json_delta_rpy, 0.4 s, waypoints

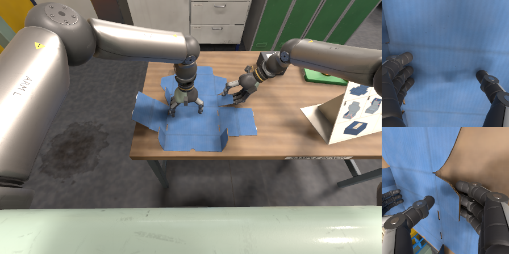R 653 -183 33, 3 62 -78, 0 -78 -62, 34, tips 0 -27 145, 23 25 147, 0 25 147, -23 24 146. L 579 12 19, 1 0 -100, -2 -100 0, 102, tips 0 60 145, 23 -58 146, 0 -59 146, -23 -60 146. Base. Head -1 58. Camera 121 -2 610, 53 0 -85, -1 -100 0

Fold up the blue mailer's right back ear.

{"right": {"position": {"x": -9.0, "y": 32.4, "z": 29.4}, "rotation": {"roll": -0.1, "pitch": -5.1, "yaw": -3.4}, "thumb": {"thumb_x": 0.0, "thumb_y": -0.1, "thumb_z": -0.1}, "index": {"index_x": 0.0, "index_y": 0.2, "index_z": -0.4}, "middle": {"middle_x": 0.0, "middle_y": -0.1, "middle_z": -0.1}, "ring": {"ring_x": 0.0, "ring_y": -0.5, "ring_z": 0.1}}, "left": {"position": {"x": -1.1, "y": 1.7, "z": -13.8}, "rotation": {"roll": 0.0, "pitch": 0.5, "yaw": 0.1}, "grip": 0.78, "thumb": {"thumb_x": 0.0, "thumb_y": -1.3, "thumb_z": 0.7}, "index": {"index_x": 0.0, "index_y": 0.8, "index_z": 1.0}, "middle": {"middle_x": 0.0, "middle_y": 1.6, "middle_z": 0.4}, "ring": {"ring_x": 0.0, "ring_y": 1.8, "ring_z": 0.6}}, "base": {"forward": 0.1, "left": -0.3, "turn_left": 0.0}}
